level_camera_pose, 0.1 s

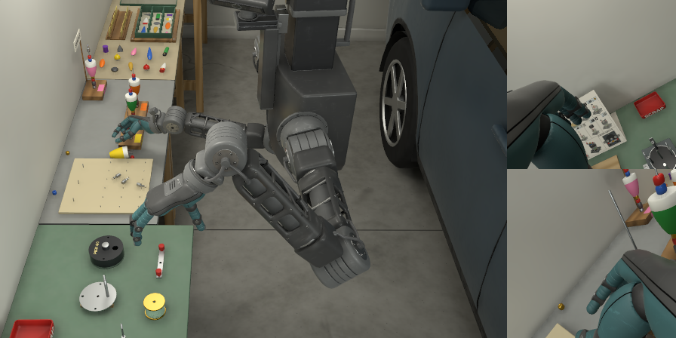R -425 1297 1665, -77 47 -43, -46 6 89, 11, tips 15 28 124, 15 66 125, 6 44 74, -10 40 66. L -129 837 799, 0 100 0, 99 0 15, 96, tips 15 12 123, 21 -106 124, 4 -106 125, -13 -107 122. Base. Camera 1389, 2 65 76, 100 -4 0
R394824666423547457454506589011t500500500i500500500m500500500r500500500 L468709450500600500599500515096t500500500i500500500m500500500r500500500 B500500500

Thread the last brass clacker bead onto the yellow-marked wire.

R381823664427557462457504590011r500500499
